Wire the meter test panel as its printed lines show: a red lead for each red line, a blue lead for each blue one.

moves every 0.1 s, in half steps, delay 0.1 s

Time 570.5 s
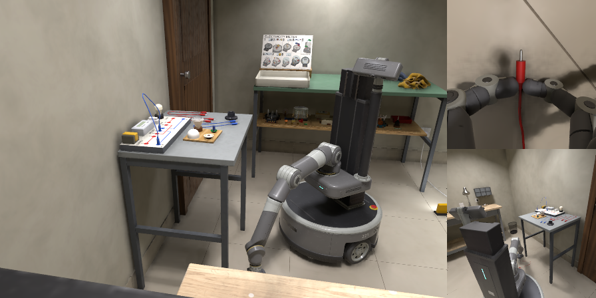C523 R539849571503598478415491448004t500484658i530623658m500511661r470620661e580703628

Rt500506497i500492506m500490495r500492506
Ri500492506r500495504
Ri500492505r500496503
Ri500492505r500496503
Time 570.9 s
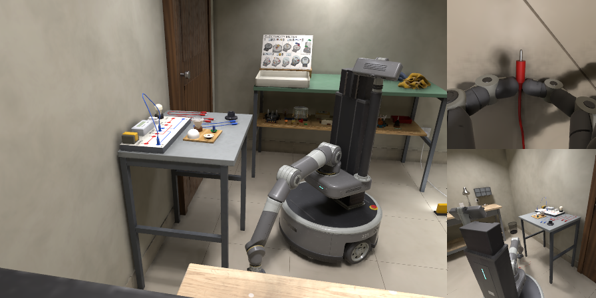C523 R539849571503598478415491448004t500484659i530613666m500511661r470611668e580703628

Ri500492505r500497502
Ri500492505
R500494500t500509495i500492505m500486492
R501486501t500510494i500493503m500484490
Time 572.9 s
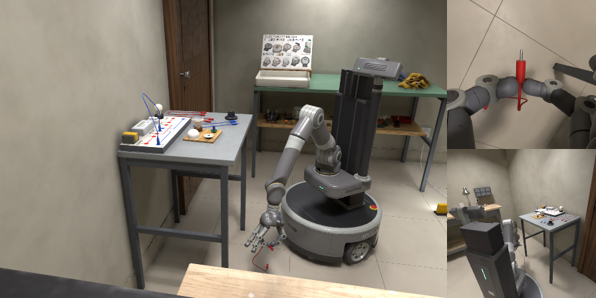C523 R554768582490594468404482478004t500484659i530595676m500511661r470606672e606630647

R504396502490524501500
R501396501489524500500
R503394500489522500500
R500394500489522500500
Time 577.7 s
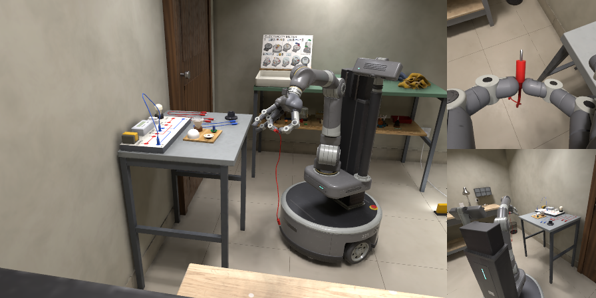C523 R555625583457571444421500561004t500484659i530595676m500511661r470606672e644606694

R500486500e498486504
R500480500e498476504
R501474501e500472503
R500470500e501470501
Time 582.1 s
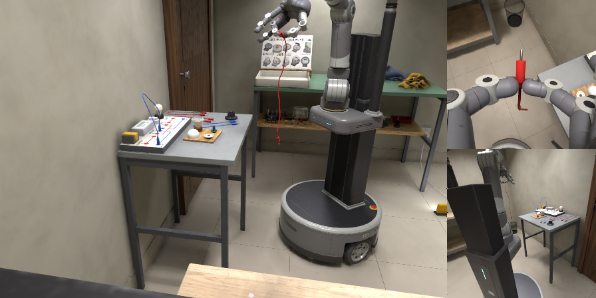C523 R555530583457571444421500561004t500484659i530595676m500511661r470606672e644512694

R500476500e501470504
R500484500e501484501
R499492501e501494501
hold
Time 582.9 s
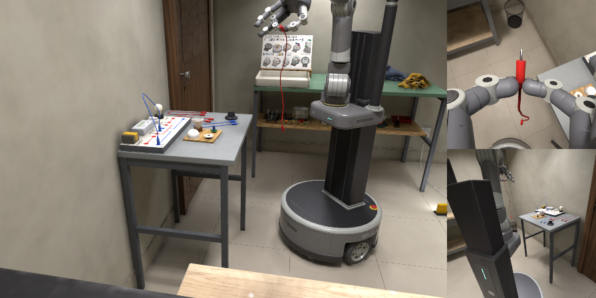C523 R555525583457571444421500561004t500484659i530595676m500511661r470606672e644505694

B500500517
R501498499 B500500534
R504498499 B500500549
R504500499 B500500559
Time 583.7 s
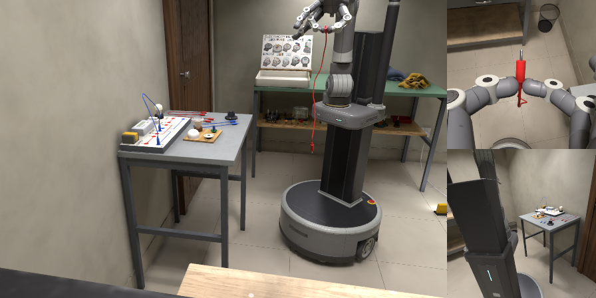C523 R591525558473571435407500537004t500484659i530595676m500511661r470606672e647505690

B500500540
R496500501 B500500526
R496500501499500499500 B501500510
R496500501 B506500499
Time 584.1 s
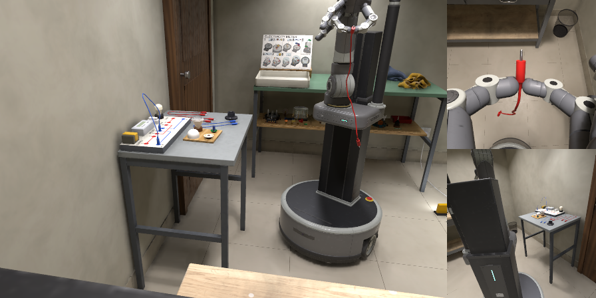C523 R607525551481571432404499527004t500484659i530595676m500511661r470606672e649505688

B516500494
B527500491
R497502497 B537500489
B545499487
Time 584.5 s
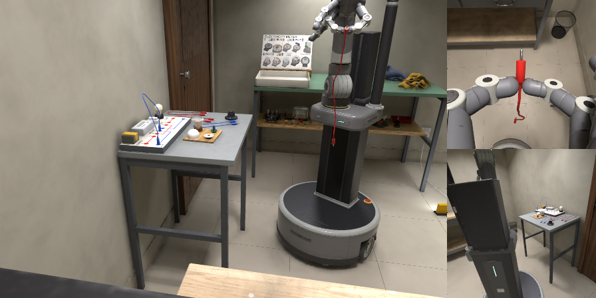C523 R596525544479571432404500529004t500484659i530595676m500511661r470606672e640505680

B552499485
B558499485
B562499484
B565499483
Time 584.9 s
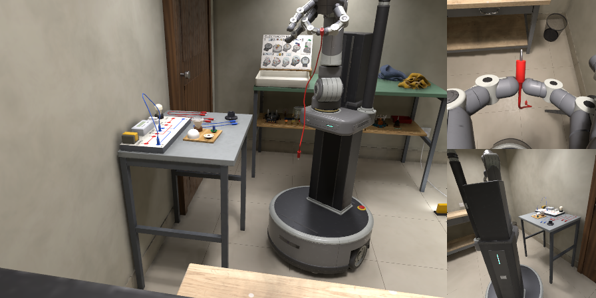C523 R570525530476571434406500534004t500484659i530595676m500511661r470606672e621505664

B566499483
B564499482
B560499483
B556499485
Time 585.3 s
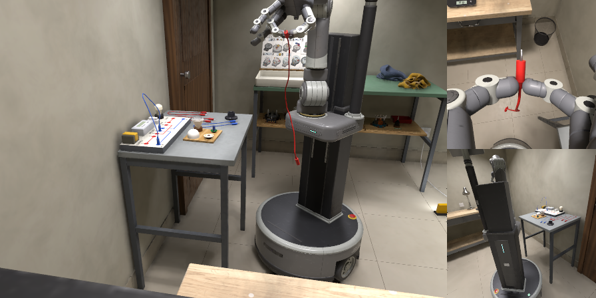C523 R543525517473571435408500538004t500484659i530595676m500511661r470606672e604505650

B550499487
B542499489
B533500492
B523500495
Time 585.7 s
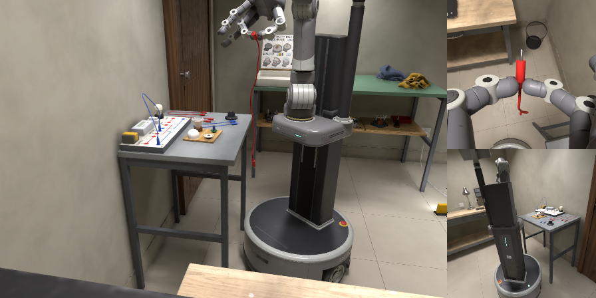C523 R521525507470571436409500542004t500484659i530595676m500511661r470606672e586505637

B513500496
hold
hold
hold
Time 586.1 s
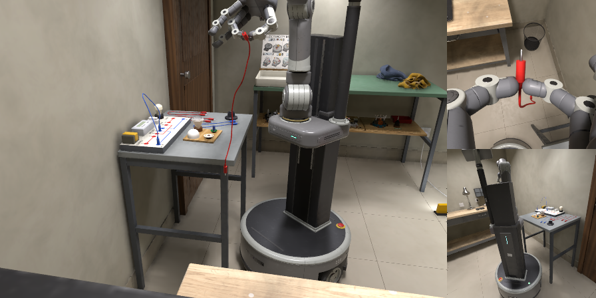C523 R516525505470571436410500543004t500484659i530595676m500511661r470606672e580505633

hold
Rt500511492m500484491
hold
hold
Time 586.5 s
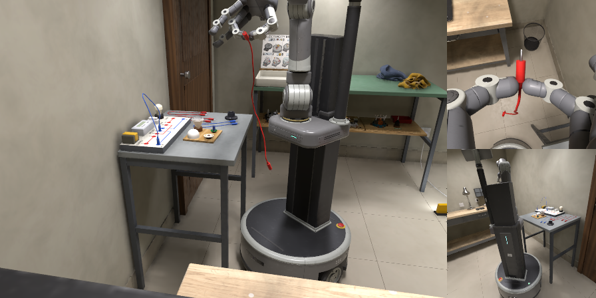C523 R516525505470571436410500543004t500484659i530595676m500511661r470606672e580505633

hold
hold
hold
hold
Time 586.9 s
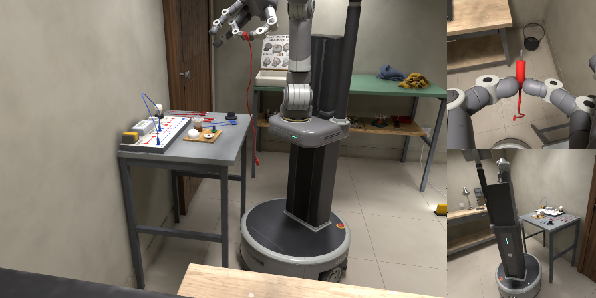C523 R516525505470571436410500543004t500485659i530595676m500511661r470606672e580505633

hold
hold
hold
hold
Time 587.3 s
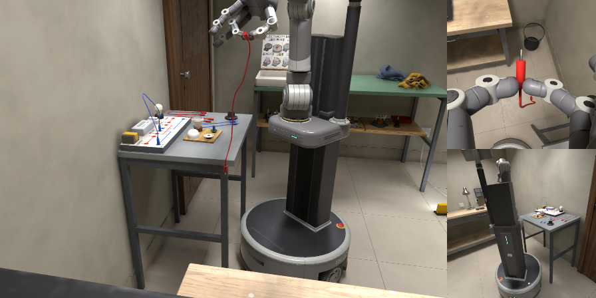C523 R516525505470571436410500543004t500485659i530595676m500511661r470606672e580505633

hold
hold
hold
hold
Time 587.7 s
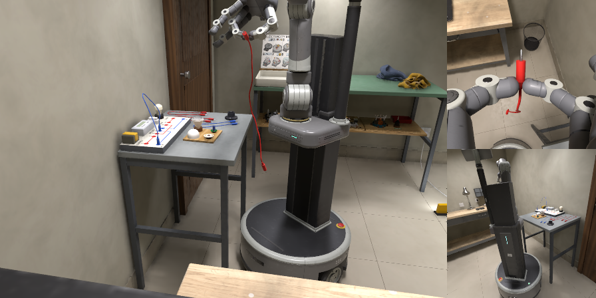C523 R516525505470571436410500543004t500485659i530595676m500511661r470606672e580505633

hold
hold
hold
hold
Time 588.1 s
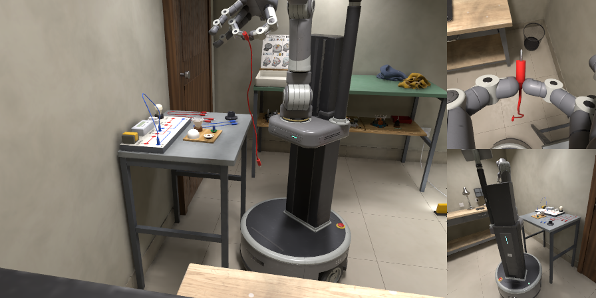C523 R516525505470571436410500543004t500485659i530595676m500511661r470606672e580505633

hold
hold
hold
hold
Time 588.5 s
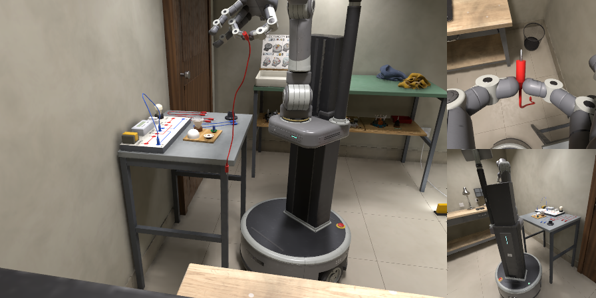C523 R516525505470571436410500543004t500485659i530595676m500511661r470606672e580505633

hold
hold
hold
hold
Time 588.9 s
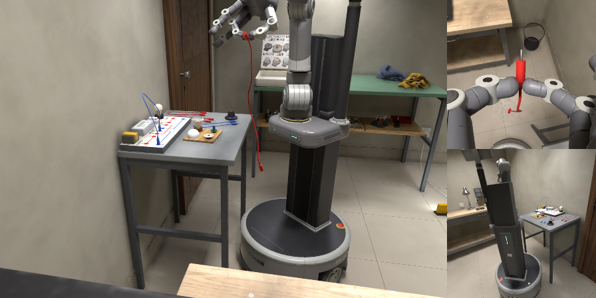C523 R516525505470571436410500543004t500485659i530595676m500511661r470606672e580505633

hold
hold
hold
hold
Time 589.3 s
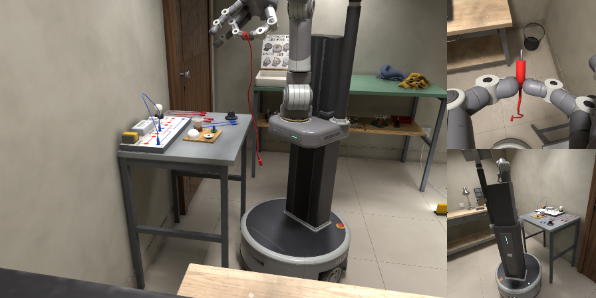C523 R516525505470571436410500543004t500485659i530595676m500511661r470606672e580505633

hold
Rt500510494m500483490
hold
hold
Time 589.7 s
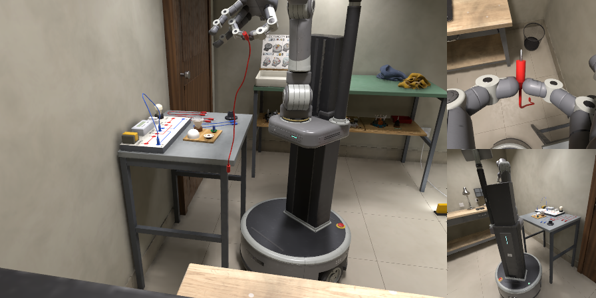C523 R516525505470571436410500543004t500485659i530595676m500511661r470606672e580505633

hold
hold
hold
hold
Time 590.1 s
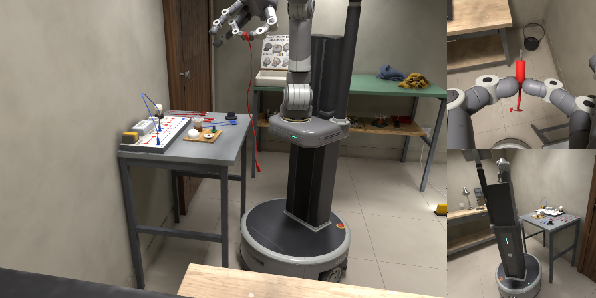C523 R516525505470571436410500543004t500484659i530595676m500511661r470606672e580505633

hold
hold
hold
hold
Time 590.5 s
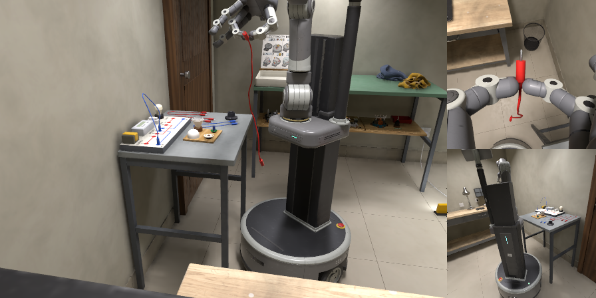C523 R516525505470571436410500543004t500484659i530595676m500511661r470606672e580505633

hold
hold
hold
hold
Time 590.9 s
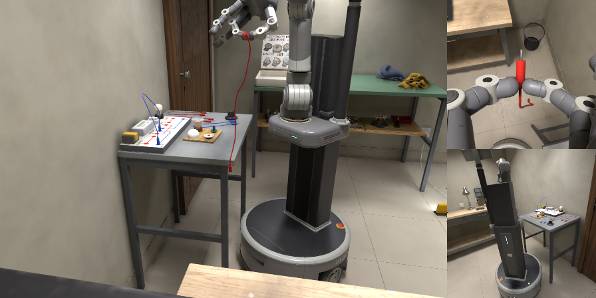C523 R516525505470571436410500543004t500484659i530595676m500511661r470606672e580505633

hold
hold
hold
hold
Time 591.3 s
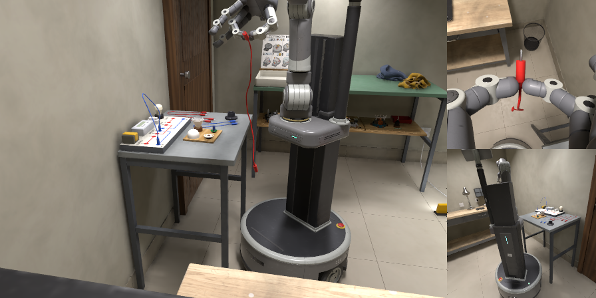C523 R516525505470571436410500543004t500484659i530595676m500511661r470606672e580505633

hold
hold
hold
hold
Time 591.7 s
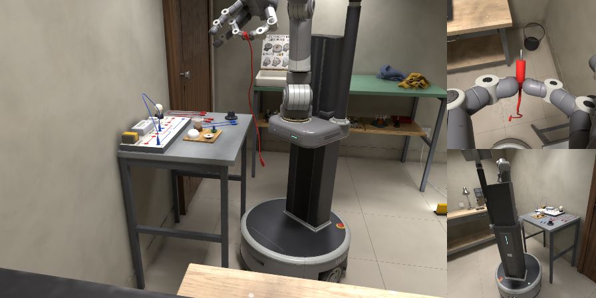C523 R516525505470571436410500543004t500484659i530595676m500511661r470606672e580505633

hold
hold
hold
hold
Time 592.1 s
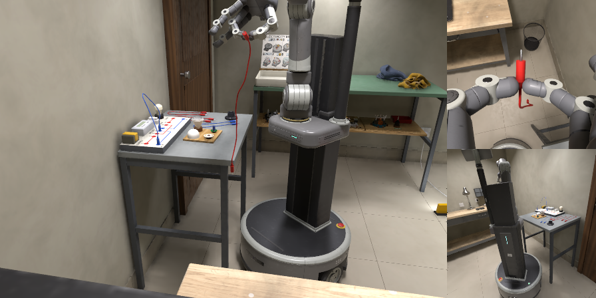C523 R516525505470571436410500543004t500484659i530595676m500511661r470606672e580505633

hold
hold
hold
hold
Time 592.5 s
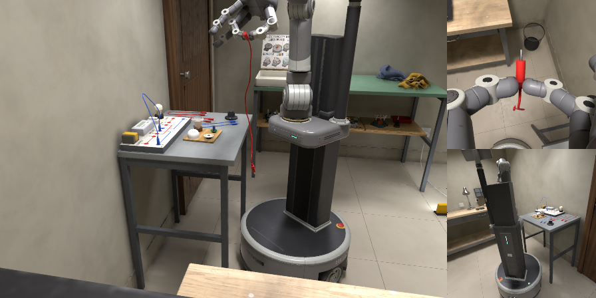C523 R516525505470571436410500543004t500484659i530595676m500511661r470606672e580505633

hold
Rm500483489
hold
hold
